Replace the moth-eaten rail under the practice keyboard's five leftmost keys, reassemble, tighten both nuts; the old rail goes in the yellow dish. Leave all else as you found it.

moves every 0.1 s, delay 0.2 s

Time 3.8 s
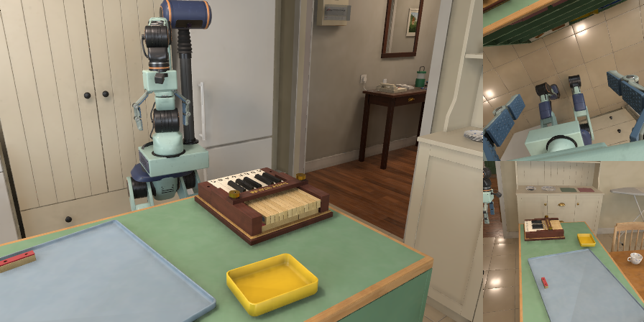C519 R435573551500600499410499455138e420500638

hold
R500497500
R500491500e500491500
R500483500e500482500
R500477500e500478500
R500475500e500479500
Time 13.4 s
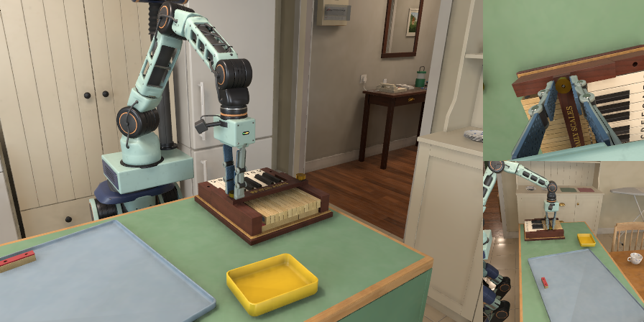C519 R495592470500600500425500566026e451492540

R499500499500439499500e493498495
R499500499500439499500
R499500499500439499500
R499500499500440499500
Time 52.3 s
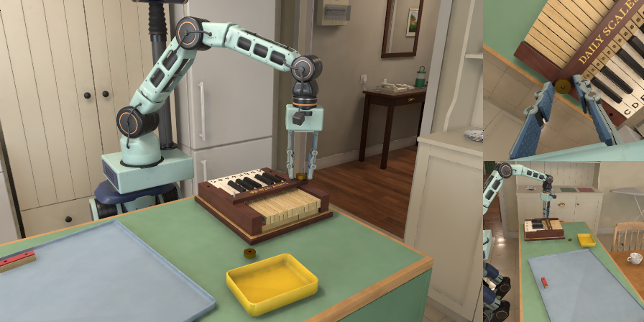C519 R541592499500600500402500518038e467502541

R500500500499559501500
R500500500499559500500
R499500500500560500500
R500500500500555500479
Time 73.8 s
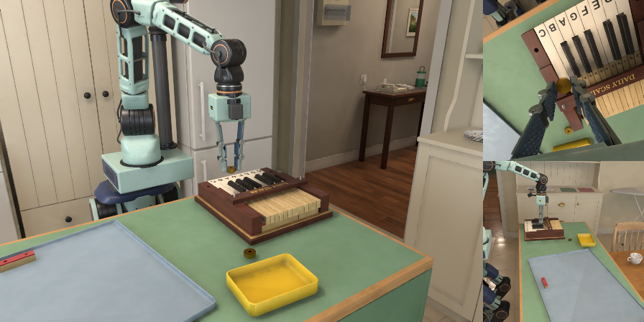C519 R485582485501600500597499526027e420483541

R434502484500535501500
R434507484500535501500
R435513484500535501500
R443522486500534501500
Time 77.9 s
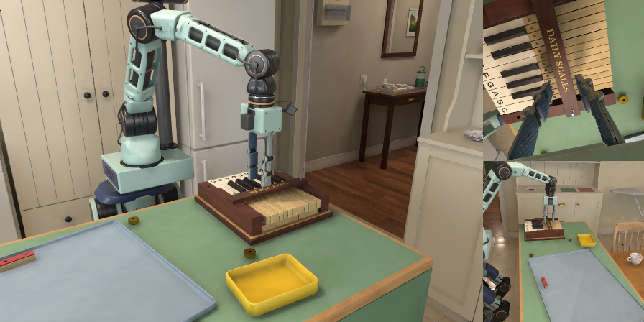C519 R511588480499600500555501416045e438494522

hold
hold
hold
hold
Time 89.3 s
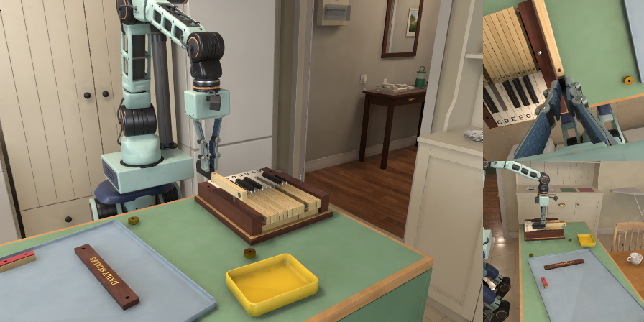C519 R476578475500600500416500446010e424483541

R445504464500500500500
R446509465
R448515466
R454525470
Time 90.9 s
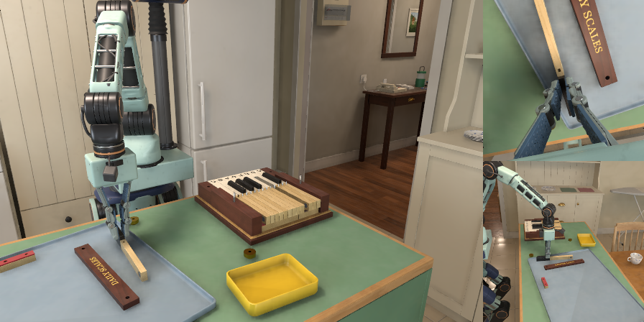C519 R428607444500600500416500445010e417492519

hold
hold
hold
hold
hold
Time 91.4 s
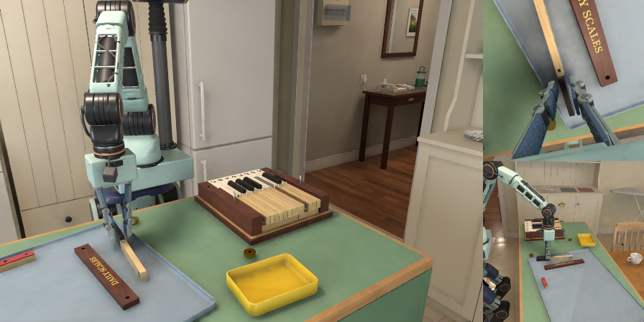C519 R428607444500600501416500446023e417492519

R501491500
R502476501
R510464506
R524460515
R538465524500500500493
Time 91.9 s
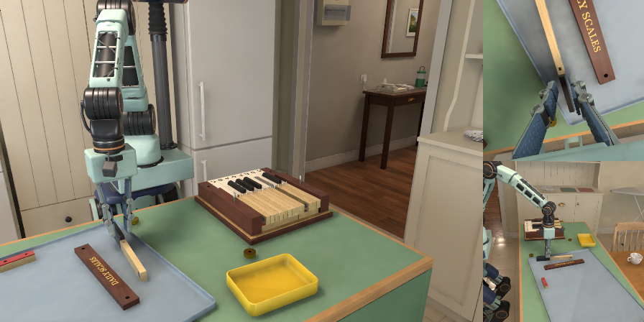C519 R428602444500600500416500446023e417491521

R549475532
R555485536
R558492538
R559496538
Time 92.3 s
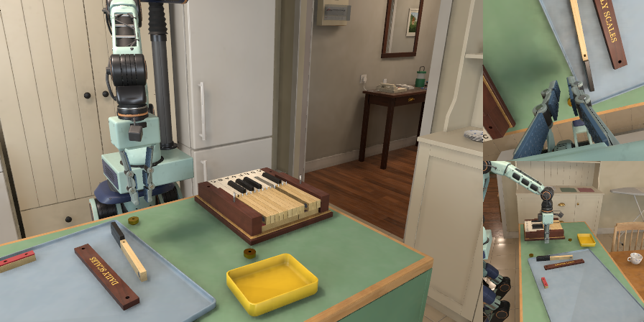C519 R443588454500600500416500446016e419485533

R558499537
R559500538
R560500538
R559500538500499500500
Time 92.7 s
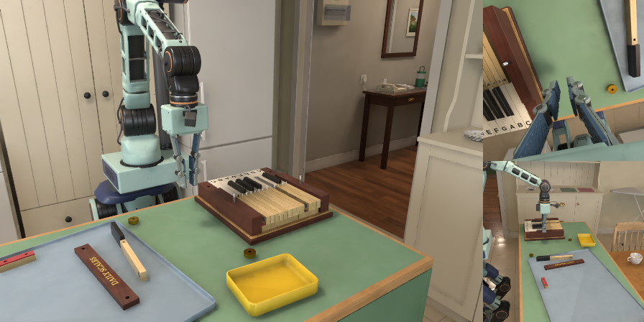C519 R469585470500600500416499446016e424484539

R559501537e517505495
R559501538
R558500537
R557503537
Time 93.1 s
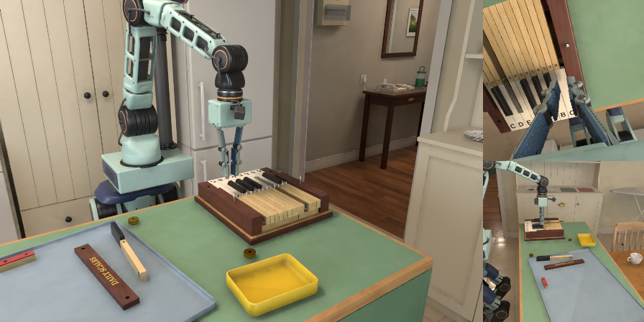C519 R495585487499600499416499446016e431485539

R553508534
R540514525
R522519514
R508516505
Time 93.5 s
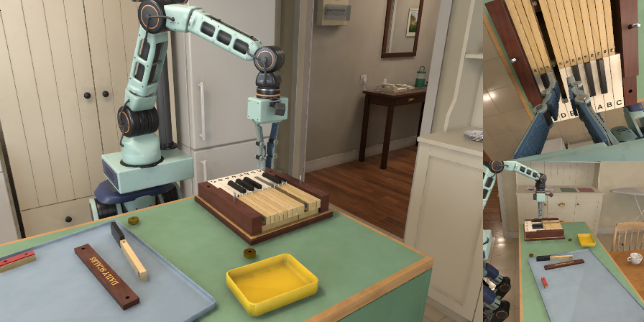C519 R520587503499600500416499446016e443490537

R501508500
hold
hold
R500500500
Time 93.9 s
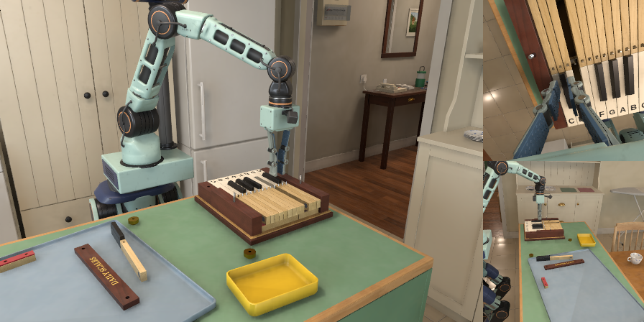C519 R526593507500600500416500446016e448492535

R500503500
R500509500
R500512500
R500512500
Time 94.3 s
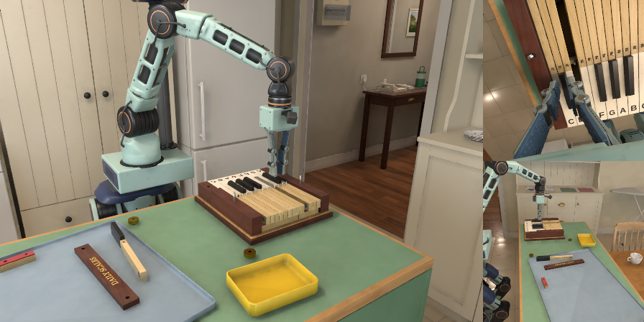C519 R526593507500600500416500446016e448492535

R499509500
hold
R500501500
R500500500500500500484
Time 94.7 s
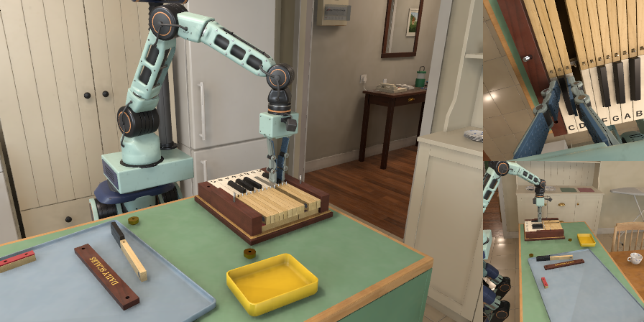C519 R525598507500600500416500446016e449493534

hold
hold
hold
hold
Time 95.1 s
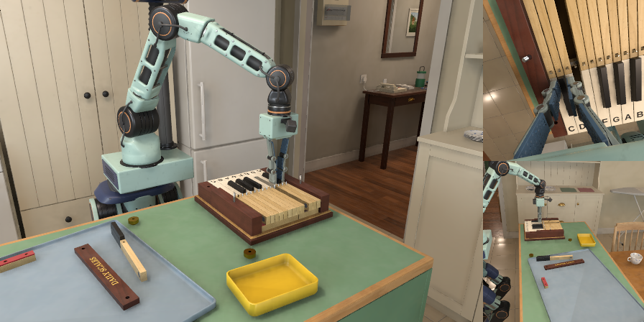C519 R525598507500600500416500446011e449493534

hold
hold
hold
R500489500
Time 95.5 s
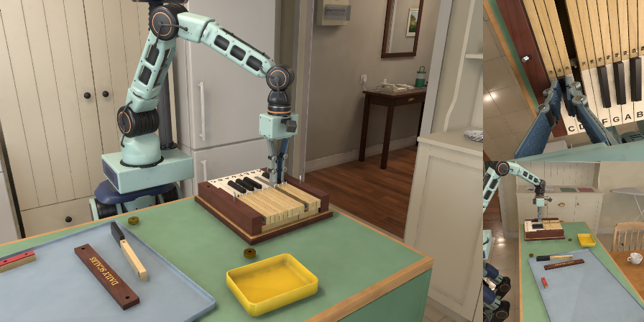C519 R525598507500600500416500446010e450493534

R500478500
R499470499
R496468496
R482468488
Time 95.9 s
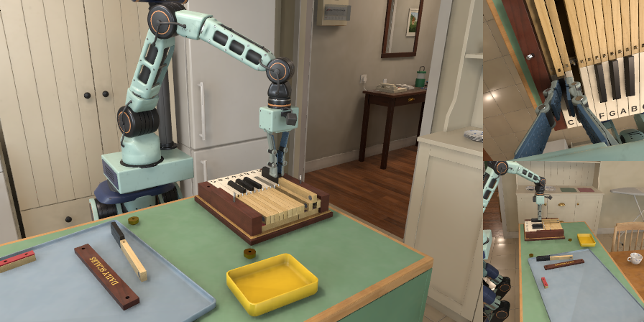C519 R525592507500600500416500446010e448492535

R466471478
R453481470
R447492466
R445498464
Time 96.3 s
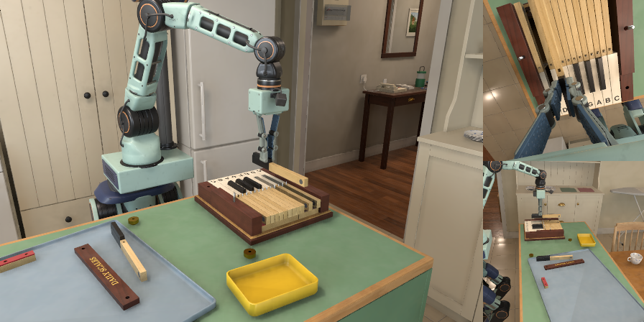C519 R515579500500600500416500446010e441488538

R444499464
R444500465
R445501465
R445502464
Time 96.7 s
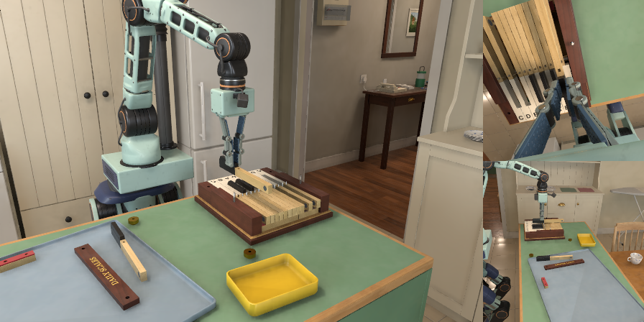C519 R488578483500600500416500445010e427484542

R445505464
R446510465
R449516467
R456526472500501500500
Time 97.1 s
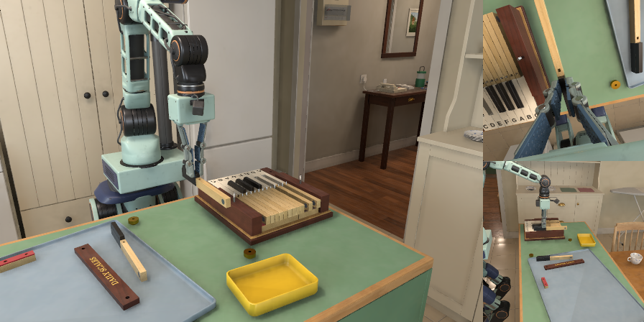C519 R467580469500600500416500445010e423483541

R464535477
R478543486499500500500
R490544493
R497535499e500507484
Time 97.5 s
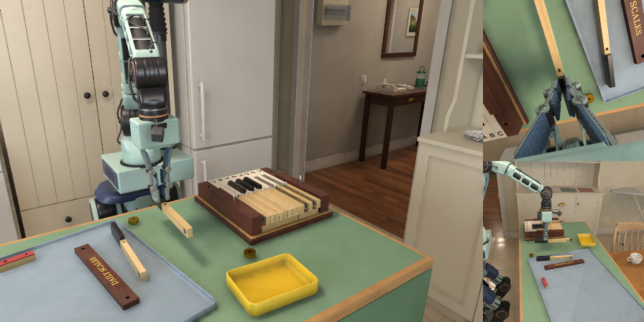C519 R449593458500600501416501446010e421485533

R499524500
R500514500
R501509500
R501505500
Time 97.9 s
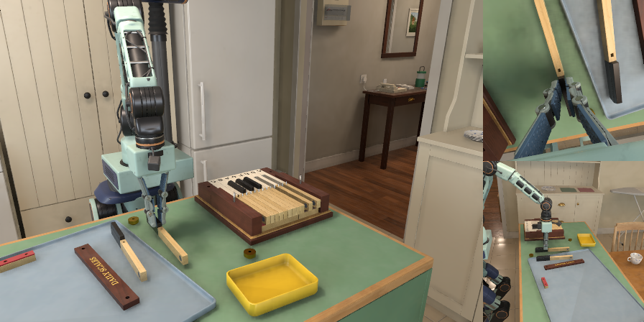C519 R447607457500600500416500446010e421489525

hold
hold
R500501500500500500513
hold
hold
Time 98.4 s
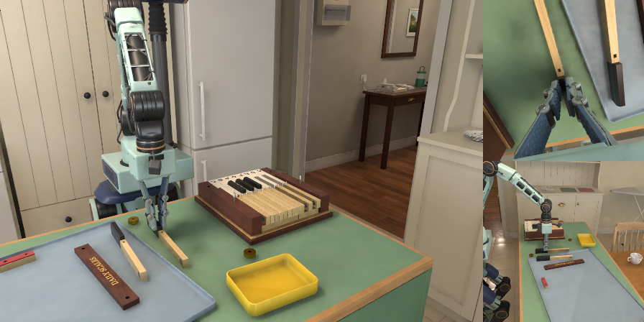C519 R448608457500600500416500446010e422489525

hold
R501492501
R501478501
R508466503
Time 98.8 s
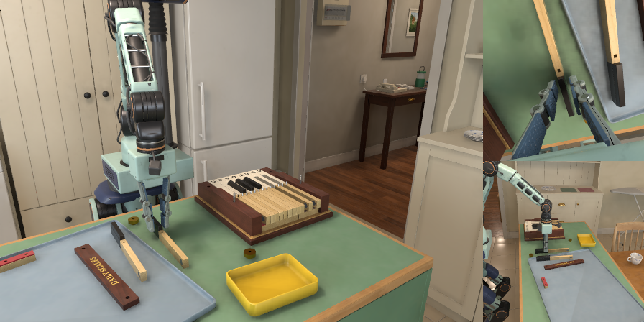C519 R447608457500600500416500446024e421489525

R520459509
R534463516500500500492
R546472521
R554482524
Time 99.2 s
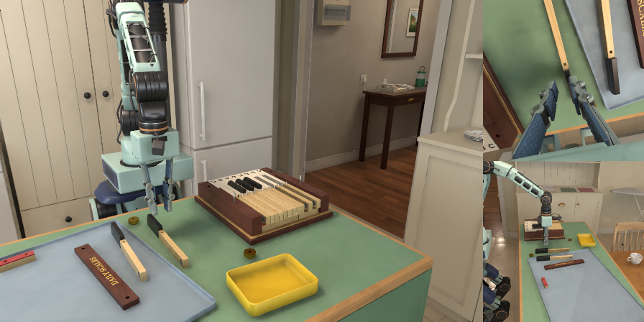C519 R454593459500600500416500446024e422485534

R557489526
R559494528
R560498528
R560500528
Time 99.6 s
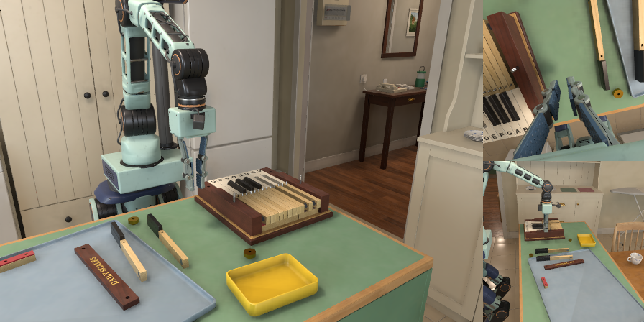C519 R474586469500600500416500446016e426485536

R559500527
R560501527
R560501528
R556505526500499500500
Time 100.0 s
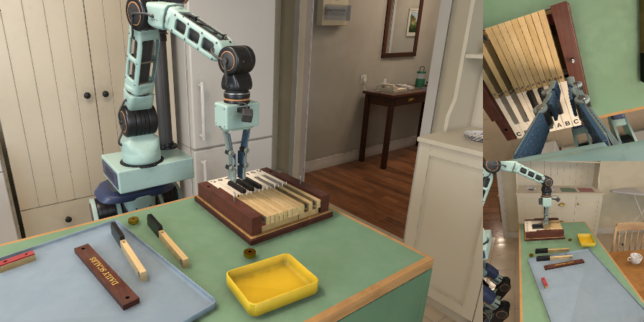C519 R500585481500600500416500446016e435488534

R550511523
R537517517
R519519509
R506515502
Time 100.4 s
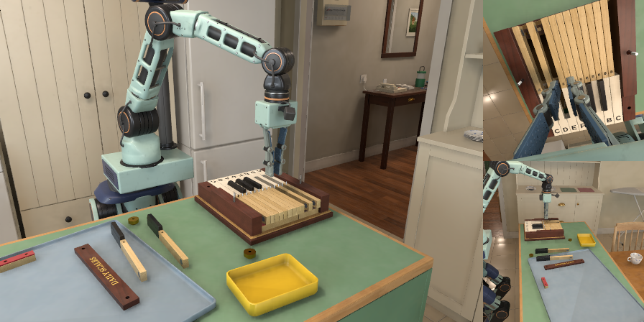C519 R524588492499600500416499446016e449494531

R500508500
hold
hold
R500499499
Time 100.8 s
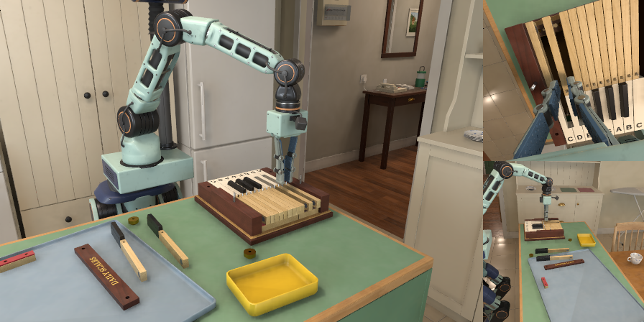C519 R529594495499600500416500446016e453497530

R500504499
R500512500
R499517500
R499517500
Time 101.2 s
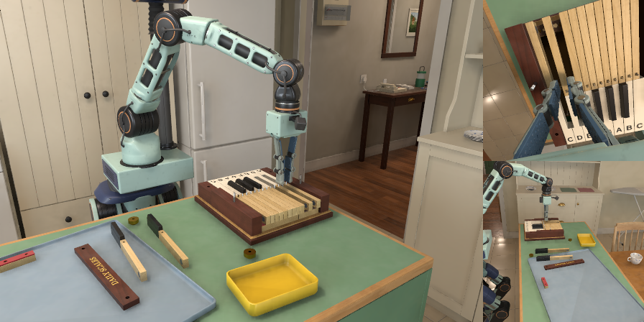C519 R529595495500600500416500446016e454497530

R500512500
R500506500
hold
hold
